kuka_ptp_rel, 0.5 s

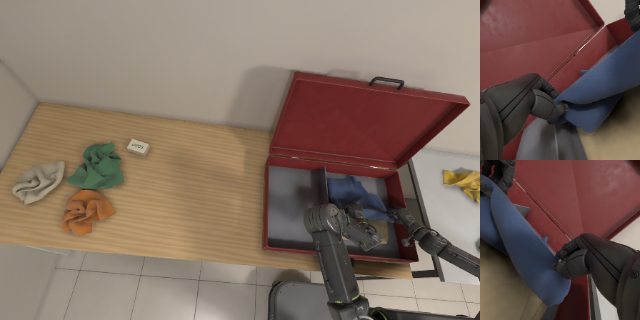R joints 53 58 -72 128 17 -58 65, 507 -144 913, 32 10 -94, 91 26 33, 0, tips 16 37 103, 19 49 106, 3 47 105, -11 42 103, -23 43 92. L joints 103 23 -127 123 23 -76 121, 504 45 911, 33 -2 -94, -94 5 -33, 2, tips 15 -35 102, 13 -52 105, 3 -48 105, -10 -45 103, -24 -45 92. Torso joints 703. Base. Camera 146 644 1965, 46 -7 -89, 9 -99 12

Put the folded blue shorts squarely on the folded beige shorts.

R: PTP_REL {A1 -1.96, A2 -0.07, A3 -0.73, A4 2.66, A5 -0.24, A6 -5.08, A7 1.87}
L: PTP_REL {A1 -2.12, A2 -0.41, A3 0.31, A4 1.92, A5 1.42, A6 -1.73, A7 0.81}
L: GRIP(0.0)
